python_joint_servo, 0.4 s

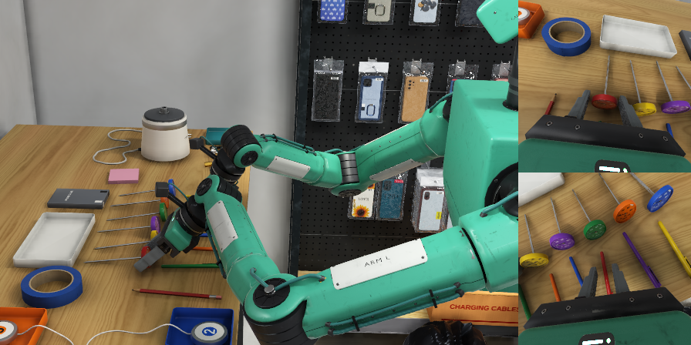R joints 43 33 -39 106 31 -99 -129, 664 -242 28, 48 -9 -87, -20 -98 -1, 28. L joints 67 8 -77 81 -159 79 72, 741 -51 23, 73 1 -69, 1 -100 -1, 54. Torso joints 598. Camera 415 1143 750, 7 -91 -40, -100 -9 2
right.servo_j([0.755, 0.571, -0.673, 1.843, 0.532, -1.724, -2.255])
right.gripper.move(0.028)
left.servo_j([1.166, 0.139, -1.350, 1.416, -2.770, 1.386, 1.265])
left.gripper.move(0.054)
torso.move(0.598)

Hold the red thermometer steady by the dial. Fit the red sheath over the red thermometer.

right.servo_j([0.748, 0.569, -0.680, 1.822, 0.524, -1.697, -2.259])
left.servo_j([1.166, 0.139, -1.350, 1.417, -2.770, 1.387, 1.266])
